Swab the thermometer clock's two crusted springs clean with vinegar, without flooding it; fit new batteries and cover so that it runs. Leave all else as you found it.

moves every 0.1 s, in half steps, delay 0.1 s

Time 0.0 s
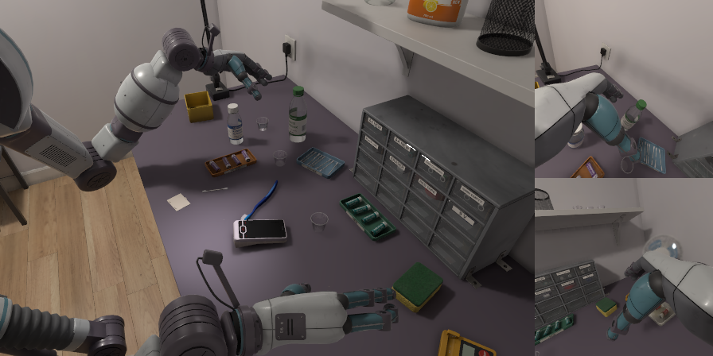C541 R524634330555558560584462460119t521486652i530630654m506630655e391677255 L489622495574564481484489402119t521513652i530370654m506370654e362664457

hold
E510497
E536491
E569482
E597474
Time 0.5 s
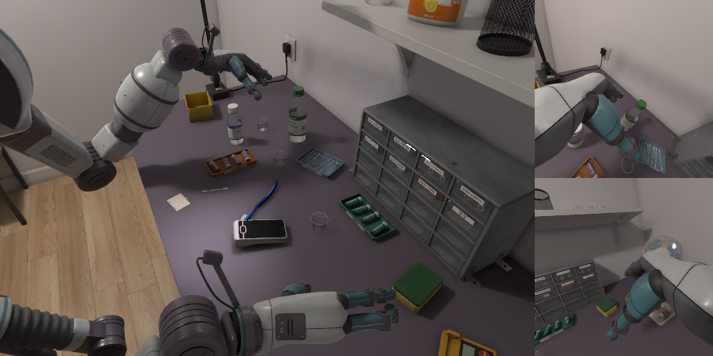C541 R524634330555558560584462460119t521486652i530630654m506630655e391677255 L489622495574564481484489402119t521513652i530370654m506370654e362664457

E609471
E600473
E571481
hold
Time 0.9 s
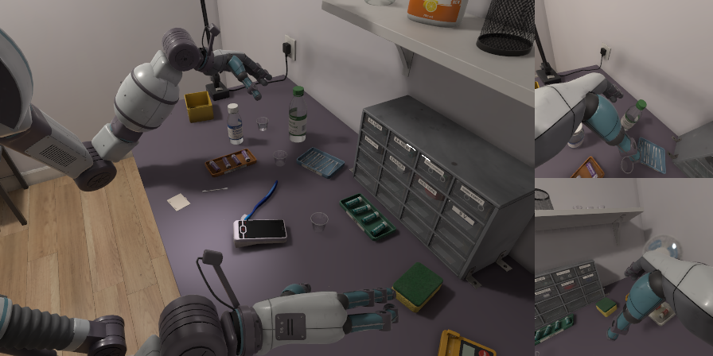C541 R524634330555558560584462460119t521486652i530630654m506630655e391677255 L489622495574564481484489402119t521513652i530370654m506370654e362664457

hold
hold
hold
hold
hold
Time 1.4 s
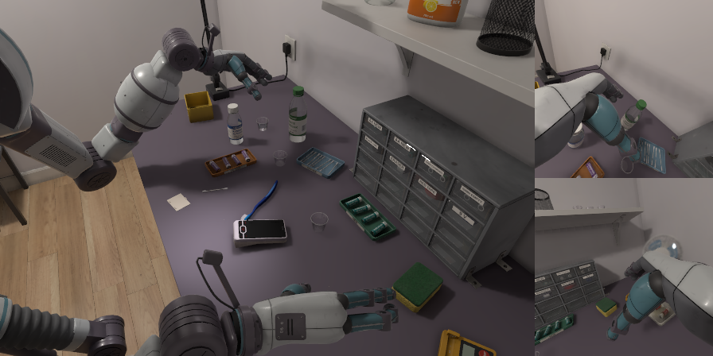C541 R524634330555558560584462460119t521486652i530630654m506630655e391677255 L489622495574564481484489402119t521513652i530370654m506370654e362664457

hold
R500494500e494500516 L500492500e508500494
R502480501e488494539 L500478500e518494481
R502462501501500498500e485482553 L502462501501500498500e526482472
R503448500e487472554 L502450501e530472470
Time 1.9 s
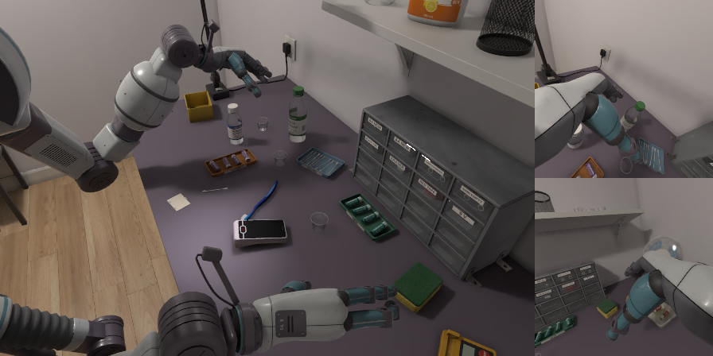C541 R524629330555558560584462460119t521486652i530630654m506630655e389675262 L489617495574564481484490402119t521513652i530370654m506370654e366662454

R500440500e493466552 L501440498e535464474
R500440500498500499500e494462545 L501440498500500500500e529460477
R500450500e490458534 L500448500e518460478
R500452500501500498500e490458531 L499452502501500498500e514458477
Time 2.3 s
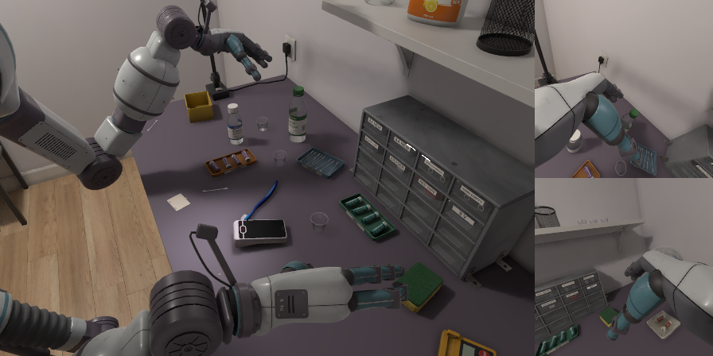C541 R524617330555557560583461461119t521486652i530630654m506630655e388668271 L490605495575564481483490402119t521513652i530370654m506370654e372654449

R500454500e490458528 L500452500e512458476
R500456500e490456525 L500456500e513458475
R500456500e491454524 L500456500e512456473
R500458500e488454527 L500460500e511456471
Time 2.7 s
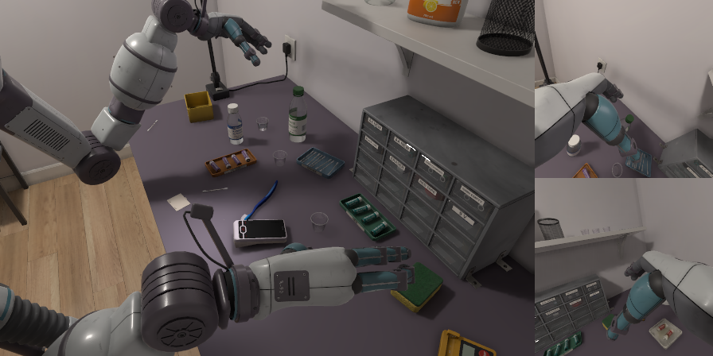C541 R524607330556557561583461460119t521486652i530630654m506630655e386658276 L489595495575563481483491402119t521513652i530370654m506370654e375645444

R498462499e487454528 L500462500e511456468
R498472499499500502500e481456529 L498472499499500502500e511458462
R498486499497500503500e475456526 L498488499e506462455
R497504500e477474525 L500506500499498504500e506480461
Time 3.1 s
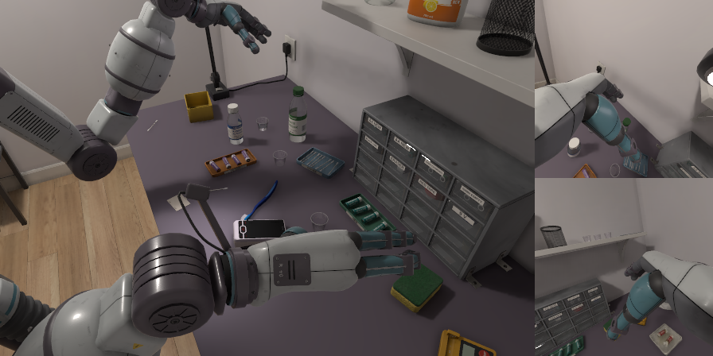C541 R524601330555557561583461461119t521486652i530630654m506630655e383649282 L489589495575563481483490402119t521513652i530370654m506370654e376637436

R497510500 L500512500e505496478
R498512499500500503500 Le504506493
hold
hold
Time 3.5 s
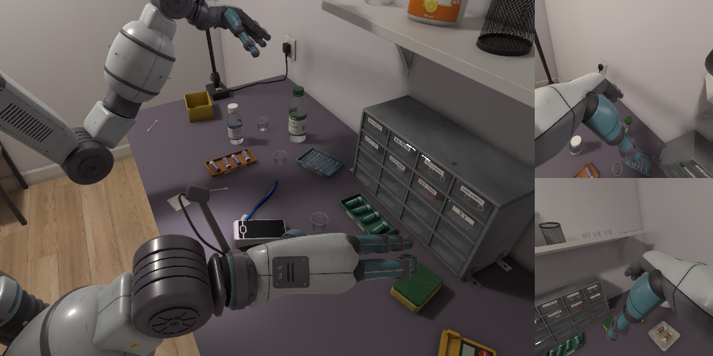C541 R524602330554558561584462461119t521486652i530630654m506630655e381648284 L489591495574564481484489402119t521514652i530370654m506370654e377636433

R500498500 E499500
E491499
E478496
E471495
E476496
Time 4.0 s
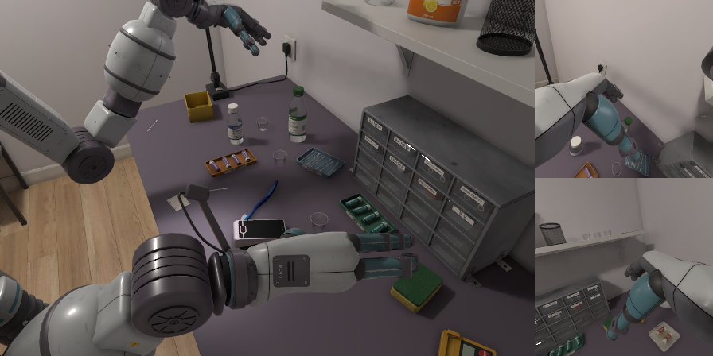C541 R524602330554558561584463461119t521486652i530630654m506630655e381648284 L489591495574564481484490402119t521514652i530370654m506370654e377636433

hold
hold
hold
hold
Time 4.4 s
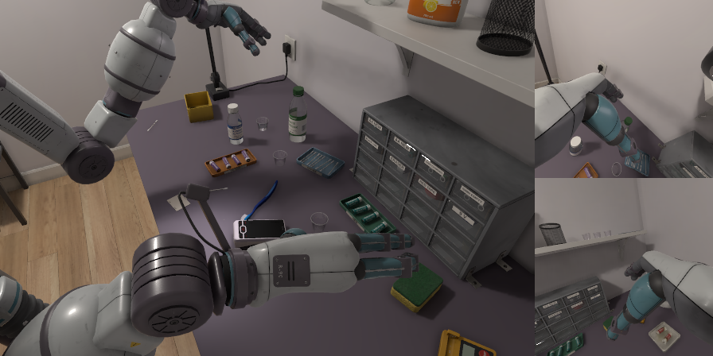C541 R524602330554558561584462461119t521486652i530630654m506630655e381648284 L489591495574564481484490402119t521514652i530370654m506370654e377636433

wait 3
Li499500500m500508500
Li496500500m500532494
Li493500499m501562471
Li493500499m502565445
Lm502541451
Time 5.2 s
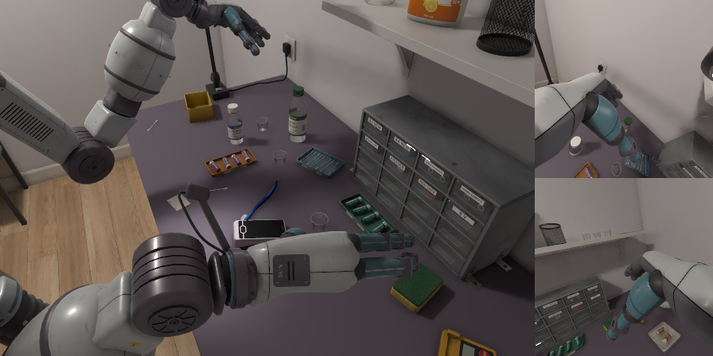C541 R524602330554558561584462461119t521486652i530630654m506630655e381648284 L489591495574564481484490402099t521514652i525371653m506418639e377636433

Lm502515471
Lm501503491
Lm501501493
hold
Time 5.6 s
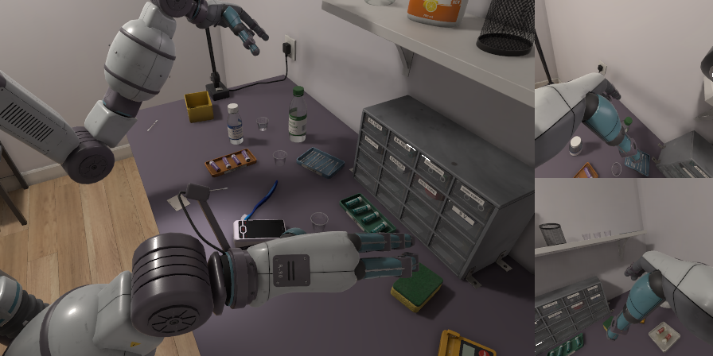C541 R524602330554558561584462461119t521486652i530630654m506630655e381648284 L489591495574564481484490402085t521514652i522371653m509445598e377636433

Lm500500496
hold
hold
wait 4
L499502494501506503500t500499500i500508502
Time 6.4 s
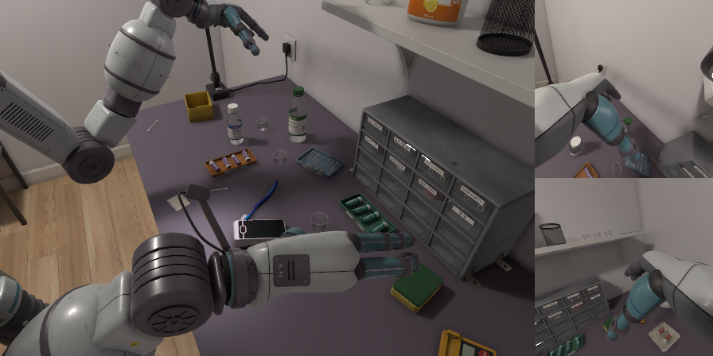C541 R524602330554558561584462461119t521486652i530630654m506630655e381648284 L489590495574564481484490402085t521514652i522371653m509445593e377636433

L498508489504512505500t500495501i500512502
L496516481508520510500t500492501i500514501
L494522470510528514500t500490501i500512500
L492528461514538519500t500490501i500505500
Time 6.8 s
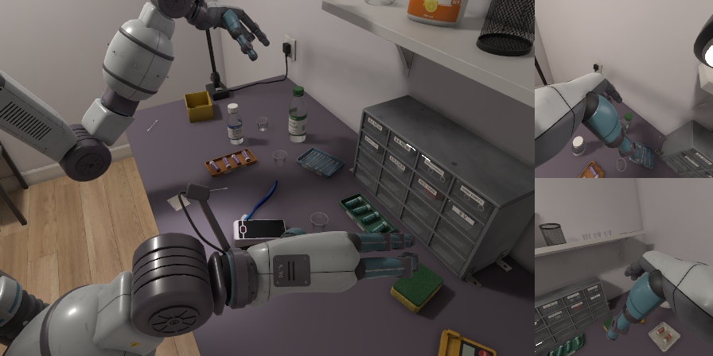C541 R524602330554558561584462461119t521486652i530630654m506630655e381648284 L488594491567570475472493404070t522506653i522386654m509445593e373636437

L489534455516544523500t500489500i500505500
L490538450515548524500t500499500
L492536450515550524500t500488501i501516500m500500498
L493536448517550525500t499499500i499501500m500501500
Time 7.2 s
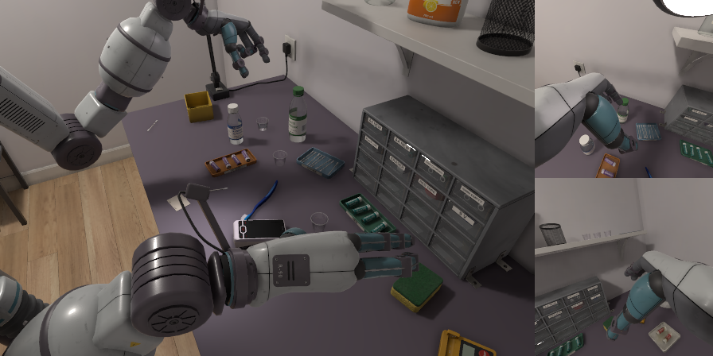C541 R524602330554558561584462461119t521486652i530630654m506630655e381648284 L486602480544583466443497418058t522498654i522393654m509445593e365632447

L492538447518548524500t499497500i499498500m500500501
L493540445519548522500t500500499m500500501
R500500500 L492540442518548519500
L494538443521548516500
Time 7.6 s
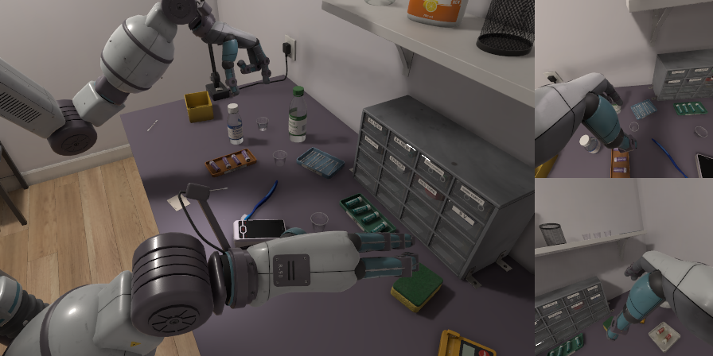C541 R524602330554558561584462461119t521486652i530630654m506630655e381648284 L483610469518593469419496441055t521494653i521391654m509446593e361627455

L495540442525548514500
L495542442527548510500
L494542439525550509500
L493542438526548508500
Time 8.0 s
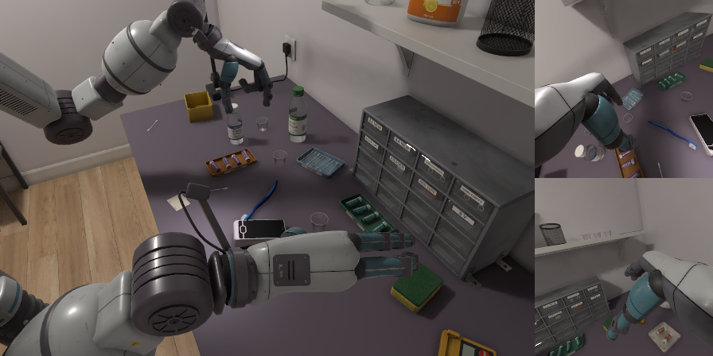C541 R524602330554558560584462461119t521486652i530630654m506630655e381648284 L481619457501599484404496471055t522493653i521391654m509446593e358624461

L494540439527548503500
L494542436527548499500
L493542438527548499500
L493542438527548496500
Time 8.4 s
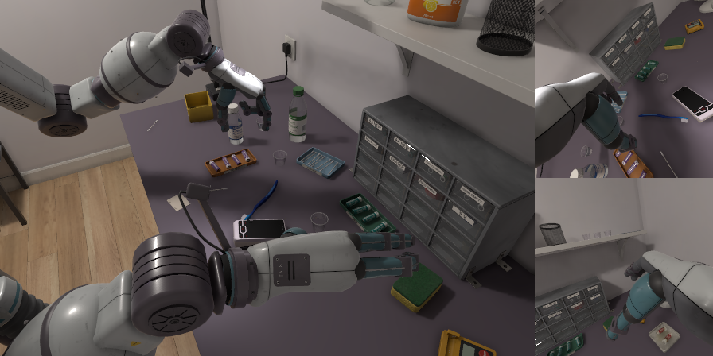C541 R524602330554558560584462461119t521486652i530630654m506630655e381648284 L480628445497600505400497505055t522493653i521391654m509446593e354621464

L493542438526548493500
L490544439525548490500
L490544439525548488500
L491540441524546485500
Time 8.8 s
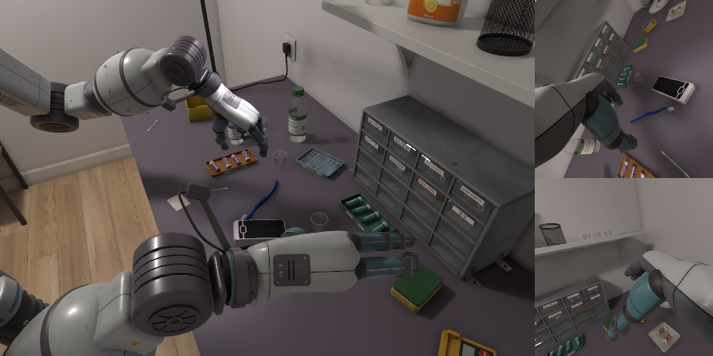C541 R524602330554558561584462461119t521486652i530630654m506630655e381648284 L479637433509597525408499538055t522493653i521391654m509446593e350620466

L491542441523546484500
L490542443519548482500e462494506
L488540445518548480500
L487540446515546477500
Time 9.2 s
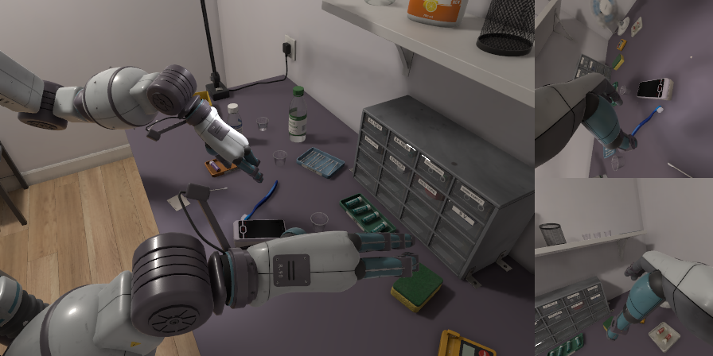C541 R524602330554558561584463461119t521486652i530630654m506630655e381648284 L478645421530589533426500567055t522493653i521391654m509446593e343619467

L489538447515546474500
L486540448513548473500
L488540449510548473500
L490542450510548473500
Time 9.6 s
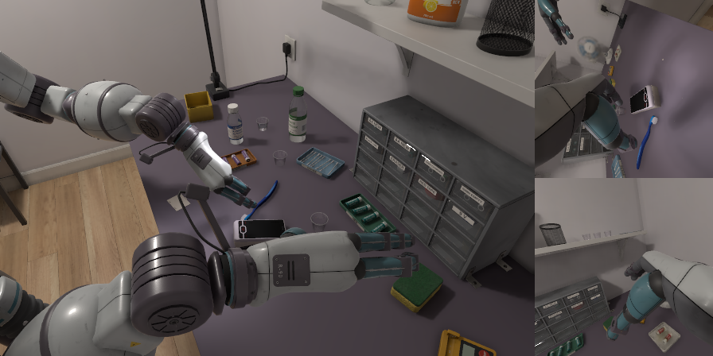C541 R524602330554558561584462461119t521486652i530630654m506630655e381648284 L476653410557578528453503588055t522493653i521391654m509446593e336613472

L493540452512548474500
L493536460511542476500
L494528465508534481500
L495522475506526487500
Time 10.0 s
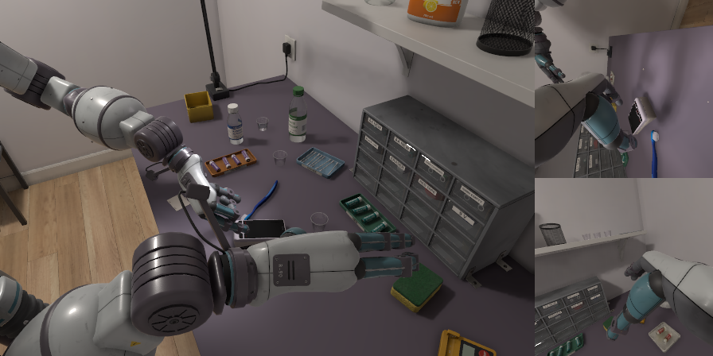C541 R524602330554558560584462461119t521486652i530630654m506630655e381648284 L476660400575565514481501598055t522493653i521391654m509446593e338606479

L499512487503516492500
L501506496501508496500
hold
hold
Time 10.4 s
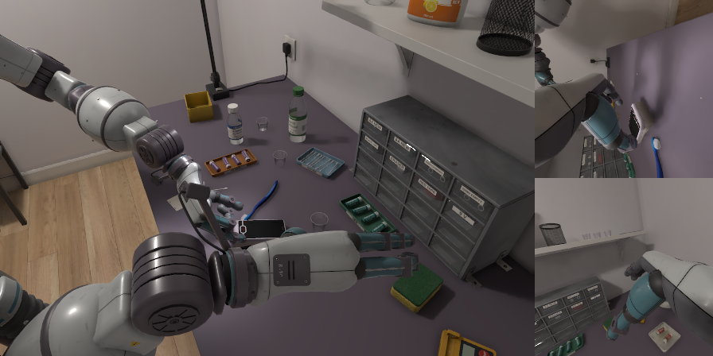C541 R524602330554558561584462461119t521486652i530630654m506630655e381648284 L476661398579561509489499599055t522493653i521391654m509446593e341603482

hold
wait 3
L492508497t500495500i500504500
L486518496500502500500t500493500i501506500
L486526496t501476499i502523499m500500497
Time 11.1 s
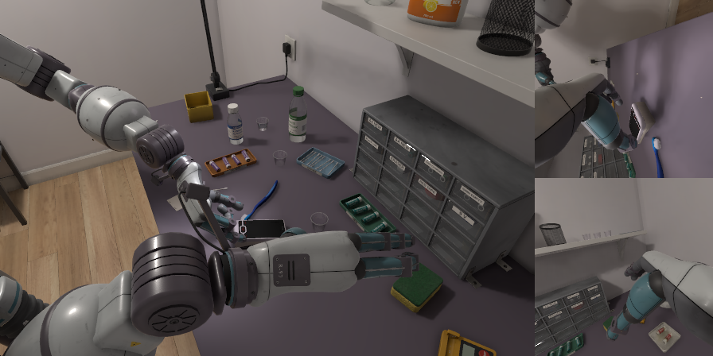C541 R524602330554558561584462461119t521486652i530630654m506630655e381648284 L475662398578561509489500599052t522492653i521393654m509446593e340603482

L491528499t500498500i500501500m499500500
L496532499i499497500m500500501
L500532500
L501530498t501506500
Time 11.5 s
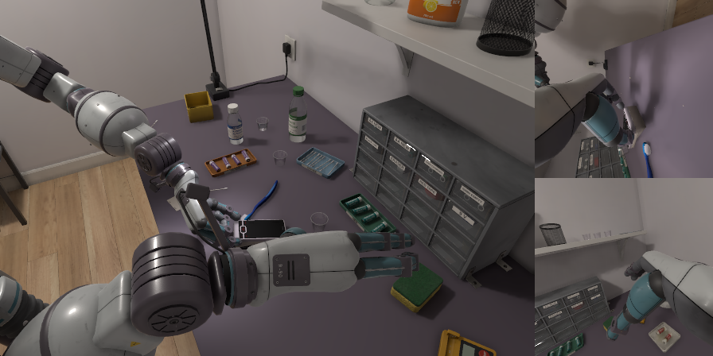C541 R524602330554558561584462461119t521486652i530630654m506630655e381648284 L473668398578561508490499599043t521485653i521398655m508446593e340604481

L500522500t500502500i500499500
L500518500
L500512500t500499500
hold
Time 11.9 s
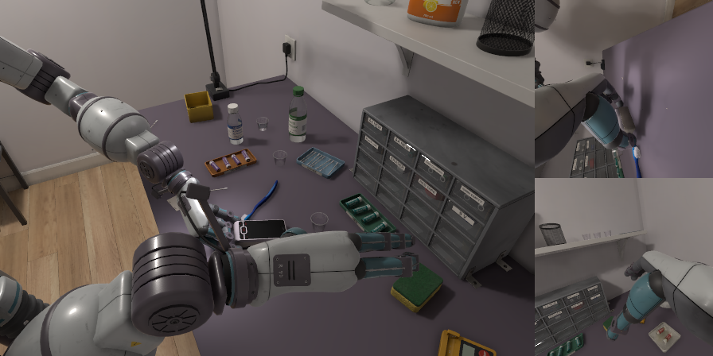C541 R524602330554558561584462461119t521486652i530630654m506630655e381648284 L473673397579561508490500599047t522489653i521396655m509446593e340605480

L500502500
hold
hold
L504496501t500498500i500502500
L511494502t500494500i500505500
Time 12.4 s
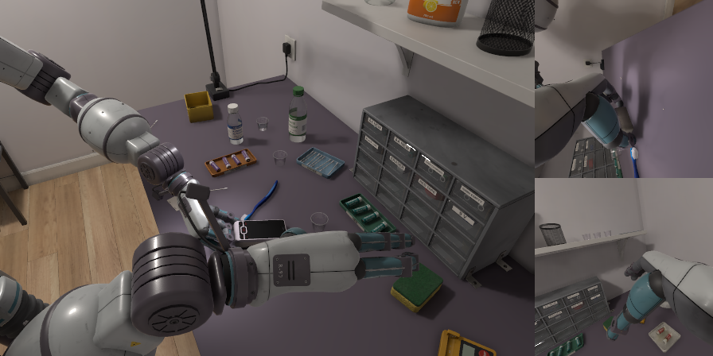C541 R524602330554558561584462461119t521486652i530630654m506630655e381648284 L473673397579561508490499599046t521488653i521397655m509446593e341605480

L515492503t500491500i500509500
L513492502t500489500i501511500
Lt500499500i501503500
L503496499t501488499i502513499m500500498
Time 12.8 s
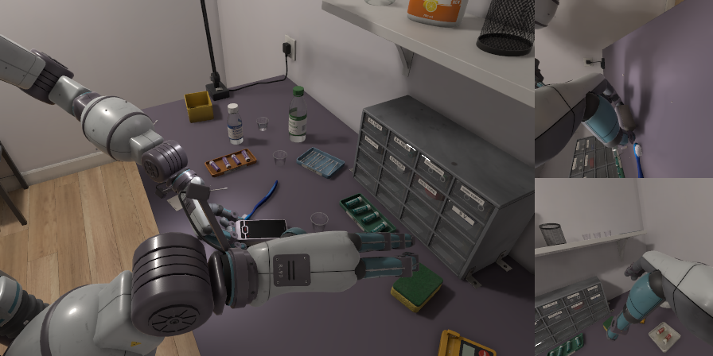C541 R524602330554558561584462461119t521486652i530630654m506630655e381648284 L476672398578561508490499599038t522482653i521402655m509446593e343605481

Lt501474495i503526495m500501496
Lt503462491i505537491
Lm500500496
Lt503461490i506538490m500500496
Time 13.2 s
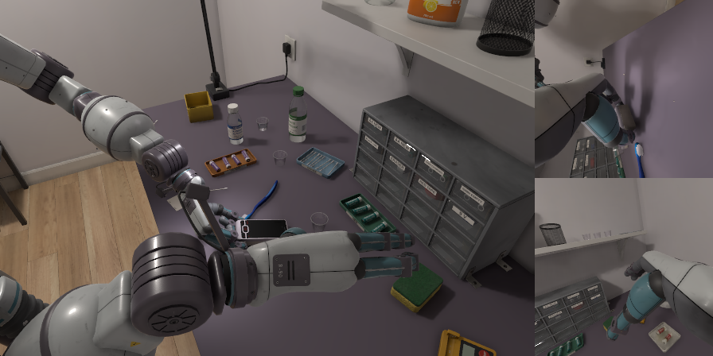C541 R524602330554558561584462461119t521486652i530630654m506630655e381648284 L476672398578561508490500599035t522481653i522403655m509446589e343605481

Lm500500496
Lm500500496
hold
Lt503462491m500500496
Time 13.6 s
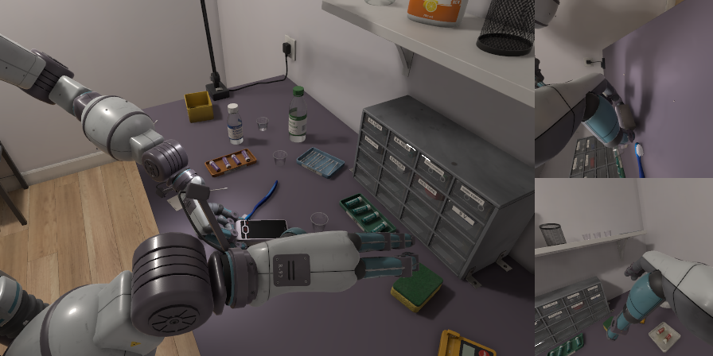C541 R524602330554558561584462461119t521486652i530630654m506630655e381648284 L476671398579561508490500599035t522480653i523403655m509446584e343605481

hold
Lm500500496
hold
Le511488509
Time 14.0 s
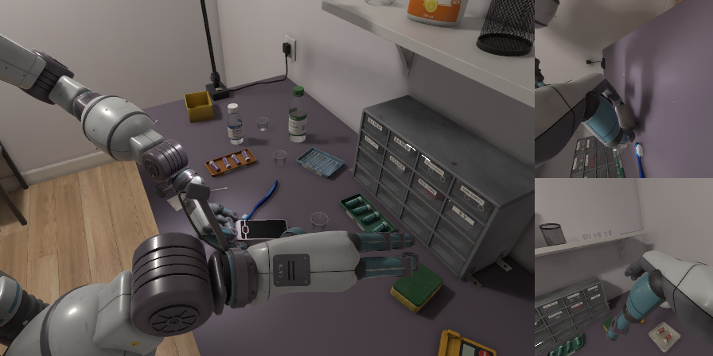C541 R524602330554558561584462461119t521486652i530630654m506630655e381648284 L476672398578561508490500599035t522480653i523403655m509446580e343605481

Lm500498498e521476519
Le527470525
L499502502e528470523
Le528472523
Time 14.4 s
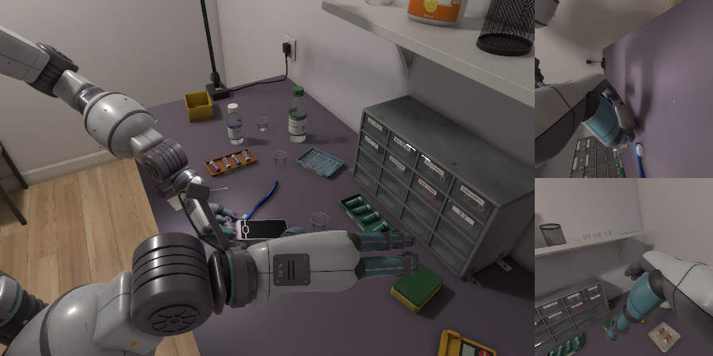C541 R524602330554558560584463461119t521486652i530630654m506630655e381648284 L476672398579561508490499599036t522480653i523403655m509444578e347600485

Le527472520
Le527476518
Le525474516
Le525476516
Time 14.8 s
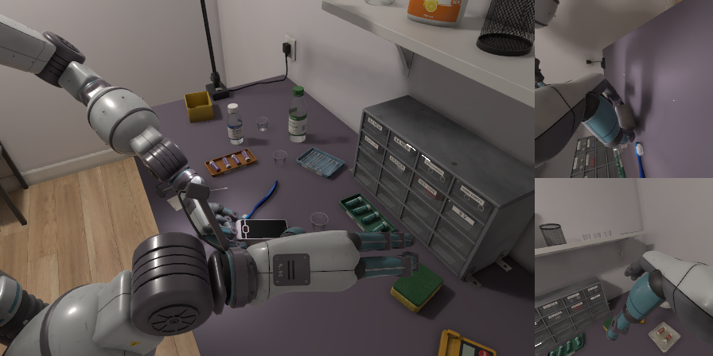C541 R524602330554558560584462461119t521486652i530630654m506630655e381648284 L476672398579561508490500599036t522480653i523403655m509444578e353595488

L502480501501500503500t504462491i504538490
L503456499498498506500
L510432495495488518500
L515426488491476535500
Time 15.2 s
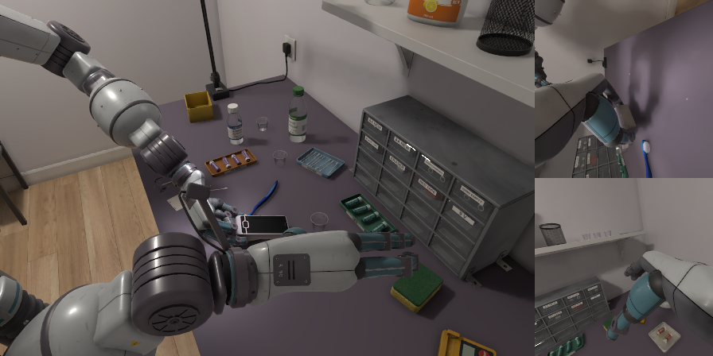C541 R524602330554558561584462461119t521486652i530630654m506630655e381648284 L476664398575566510486500599036t523481653i521403655m509444578e357589492

L521426483487466546500
L524430482483462551500
L523438484479462551500
L524446485477460547500
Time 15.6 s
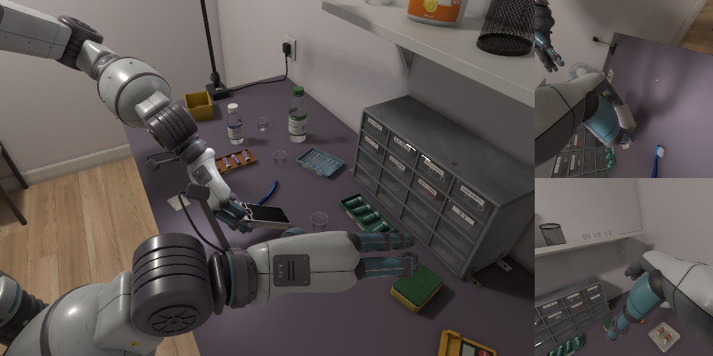C541 R524602330554558560584462461119t521486652i530630654m506630655e381648284 L480651395545588516461503592036t523481653i521403655m509444578e370587492

L523458486473458542500
L523468486469456537500
L522476488466454533500
L522480488465454532500
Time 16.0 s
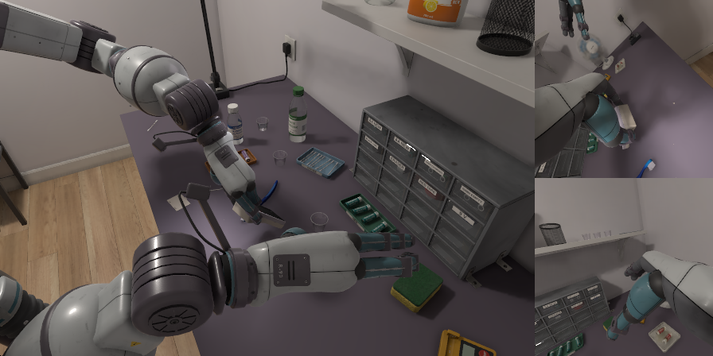C541 R524602330554558560584462461119t521486652i530630654m506630655e381648284 L483644392514599504433507574036t523481653i521403655m509444578e377590488

L521482490464454529500
L520484492464454526500
L518488490463454524500
L517492489460454521500
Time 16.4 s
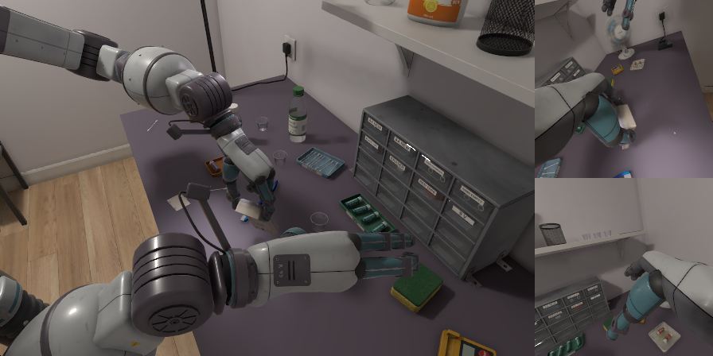C541 R524602330554558561584462461119t521486652i530630654m506630655e381648284 L486641388497598479411507545036t523481653i521403655m509444578e377595485

L515498491459454516500
L513502492457454510500
L509508489456454502500
L508512488453454498500
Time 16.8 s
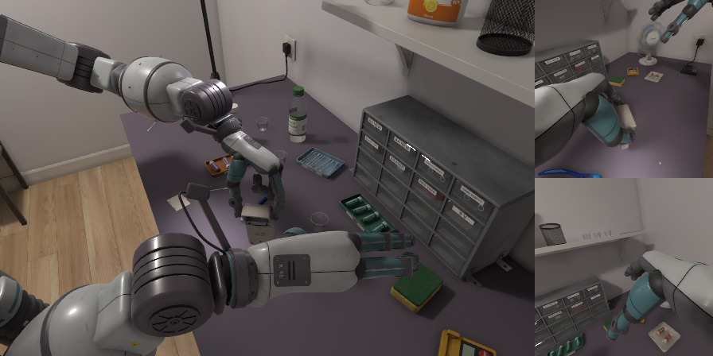C541 R524602330554558561584463461119t521486652i530630654m506630655e381648284 L489640385500586449401508512036t523481653i521403655m509444578e368603481

L506516487453452495500t502462490
L507516486455452492500
L507518483455452492500
L505520482453452491500
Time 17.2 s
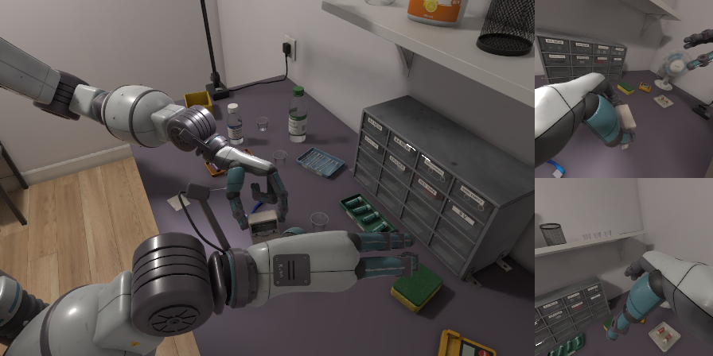C541 R524602330554558561584463461119t521486652i530630654m506630655e381648283 L492642381524564427403509476036t522481653i521403655m509444578e351619467

L505524482454450489500
L505528482454450489500e405596316
L505538482458452484500e419574318
L504552483464456479500e432558312
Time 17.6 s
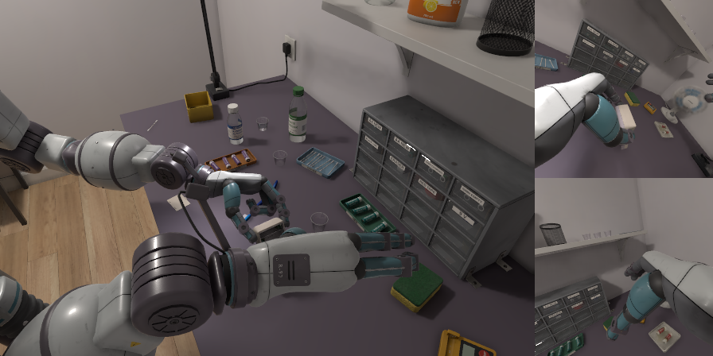C541 R524602330554558561584462461119t521486652i530630654m506630655e381648283 L495647378554535423418502443036t522481653i521403655m509444578e333638434

L497566483475462484500e442546314
L492566490488470492500e456528340
L487560501505480503500
L483556511521490519500
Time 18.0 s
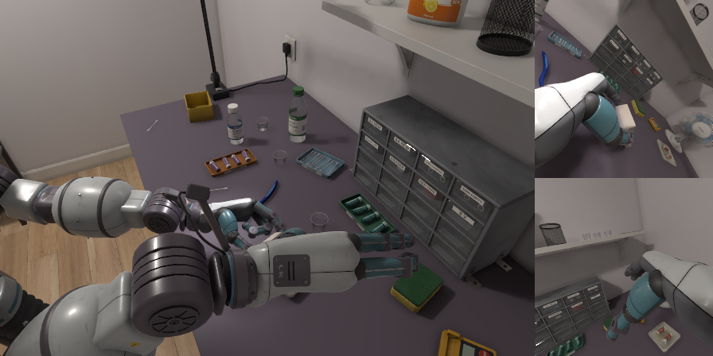C541 R524602330554558561584462461119t521486652i530630654m506630655e381648284 L494659377571524433431500427036t522481653i521403655m509444578e323644404

L484552513530496531500
L488544511532500535500
L492536505527500532500t501462490i506538490
L497524501519500522500
